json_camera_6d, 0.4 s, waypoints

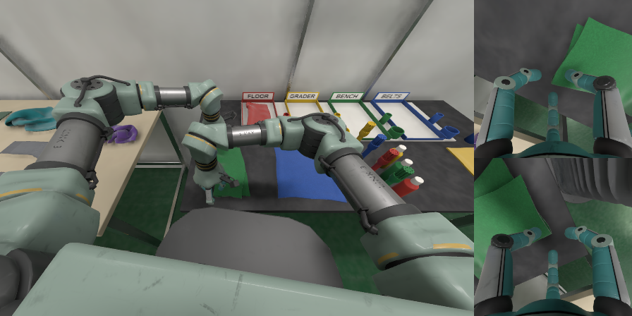R -85 117 555, -1 68 74, -86 37 -35, 44, tips 0 -30 147, 26 15 146, -26 15 146. L -91 -69 699, 0 54 84, 87 42 -26, 44, tips 0 31 146, 26 -15 147, -26 -15 146. Base. Head 8 52. Camera 1381, 0 -61 -79
{"right": {"position": [-0.085, 0.117, 0.555], "rotation": [0.509, 0.637, -0.579, -0.861, 0.372, -0.348], "gripper": 0.044, "thumb": [0.000, -0.030, 0.147], "index": [0.026, 0.015, 0.146], "middle": [-0.026, 0.015, 0.146]}, "left": {"position": [-0.091, -0.069, 0.699], "rotation": [0.492, -0.731, 0.473, 0.870, 0.415, -0.264], "gripper": 0.044, "thumb": [0.000, 0.031, 0.146], "index": [0.026, -0.015, 0.147], "middle": [-0.026, -0.015, 0.146]}, "base": [0.000, 0.000, 0.000], "head": [0.141, 0.908]}

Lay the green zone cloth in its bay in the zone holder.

{"right": {"position": [-0.085, 0.118, 0.556], "rotation": [0.509, 0.636, -0.580, -0.861, 0.371, -0.348], "gripper": 0.044, "thumb": [0.000, -0.030, 0.147], "index": [0.027, 0.015, 0.146], "middle": [-0.025, 0.015, 0.146]}, "left": {"position": [-0.091, -0.069, 0.698], "rotation": [0.489, -0.732, 0.475, 0.873, 0.412, -0.263], "gripper": 0.045, "thumb": [0.000, 0.031, 0.146], "index": [0.026, -0.015, 0.147], "middle": [-0.026, -0.015, 0.146]}, "base": [0.000, 0.000, 0.000], "head": [0.140, 0.908]}
